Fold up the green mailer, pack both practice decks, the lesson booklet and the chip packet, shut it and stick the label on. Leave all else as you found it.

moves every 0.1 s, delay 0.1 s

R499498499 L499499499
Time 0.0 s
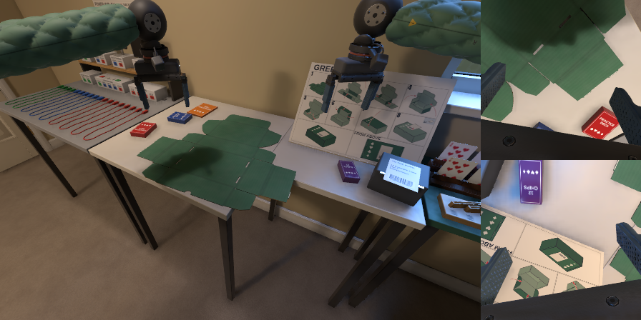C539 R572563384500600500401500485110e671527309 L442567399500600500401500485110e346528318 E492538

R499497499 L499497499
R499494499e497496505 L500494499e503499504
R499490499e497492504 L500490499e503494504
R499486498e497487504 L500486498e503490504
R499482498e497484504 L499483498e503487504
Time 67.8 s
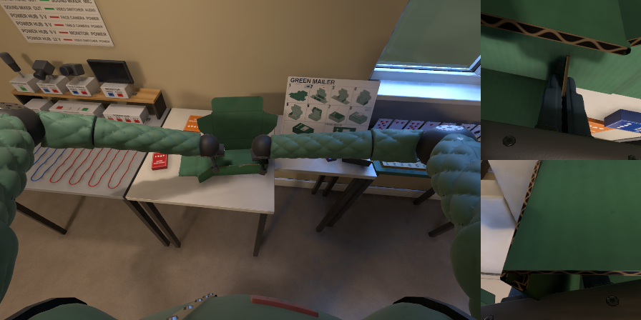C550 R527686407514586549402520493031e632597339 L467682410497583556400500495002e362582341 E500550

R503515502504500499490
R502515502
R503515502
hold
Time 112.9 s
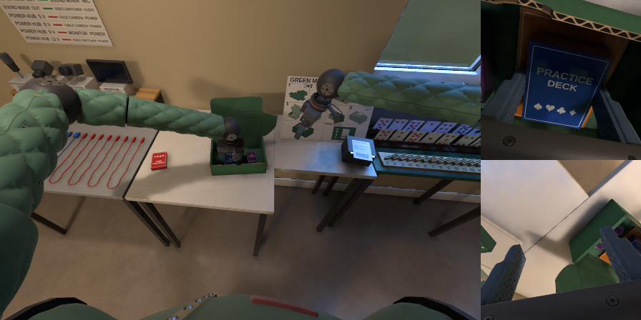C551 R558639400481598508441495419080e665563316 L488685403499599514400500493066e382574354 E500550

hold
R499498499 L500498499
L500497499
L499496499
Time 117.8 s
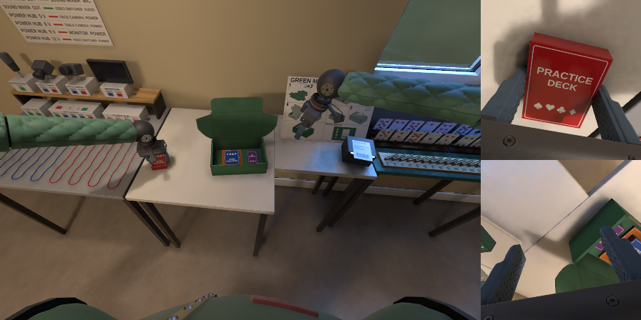C551 R559639401482598508441495419080e666563316 L404688402498599514402501481066e332566315 E500550

hold
hold
hold
L500489499
L501476499
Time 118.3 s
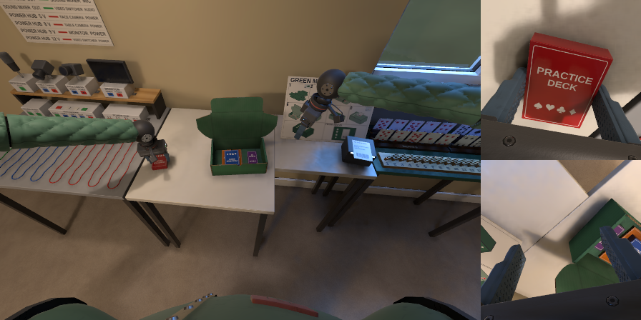C551 R559639401482598508441495419080e666563316 L404687402498599514402501481066e331566314 E500550

L501456499e496483497
L502440498e494476495
L509434499500501501500e496475497
Re495505506 L520440498500502501500e504480504
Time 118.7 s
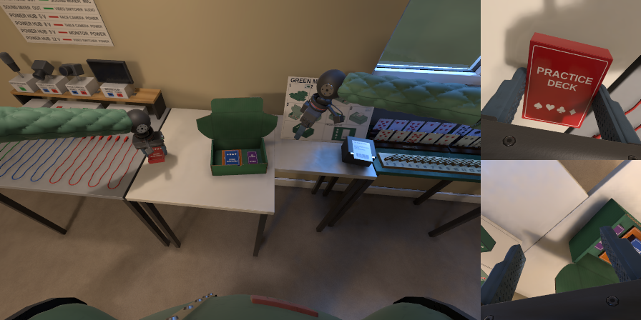C551 R559639400482598508441495419080e666563316 L405672402498599514402501481066e328559311 E500550

L540453500500503500500e515484521
L556473499499503500500e525494533
L566485499499503501500e534499542
L568493498500503500500e539503544
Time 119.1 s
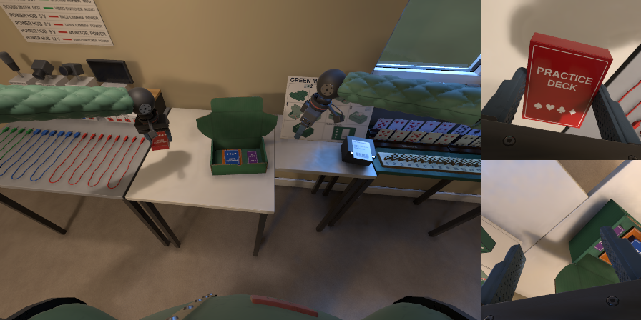C550 R559639401482598508441496419080e666564317 L419652403498599514401500485066e332552316 E500550

L568495498500503500500e542503544
L567494497500503500500e543503542
L567494497501503500500e546503541
L568495498501503499500e549504540
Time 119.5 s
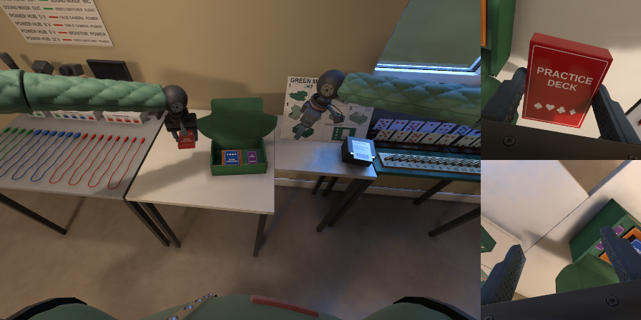C551 R559640400481598508441495419080e665564316 L450651401498599514401499489066e351552336 E500550

L566496499500503500500e549505537
L566500499e553509536
L558514499e553517532
L546531500e547526525
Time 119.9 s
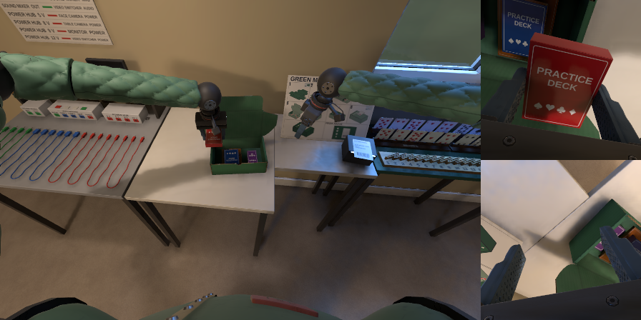C551 R559638400481598508441495419080e665563316 L475649401498599514400499493066e366552347 E500550

L528550501e537536517
L511558502e525539509
L500549501e513532503
L498533500e510522502
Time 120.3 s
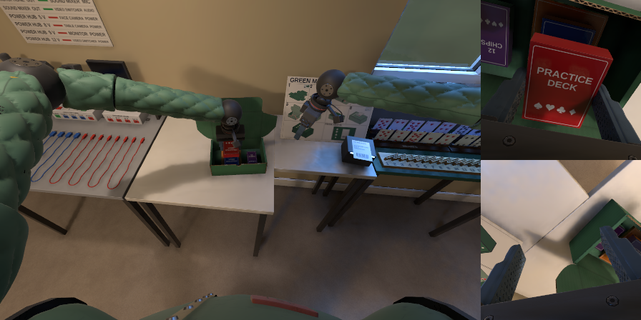C551 R558639400481598508441495419080e664564316 L488671402498599513400499493066e380567354 E500550

L497519499
L498512499
L499506499
hold
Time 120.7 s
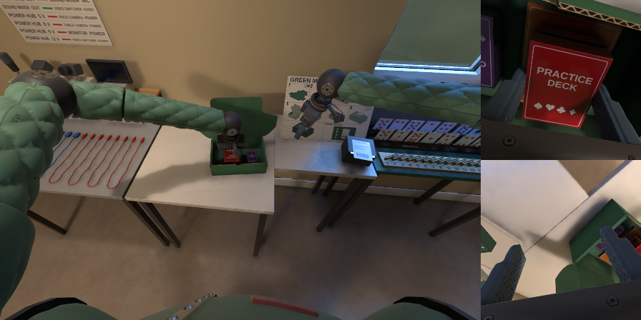C551 R558639400481598508441495419080e665564316 L488679402498599514400499493066e382570354 E500550

hold
R489483509499494498496 L498499499500500500514
R480468519499489496500
R474459525499486496496 L498498499
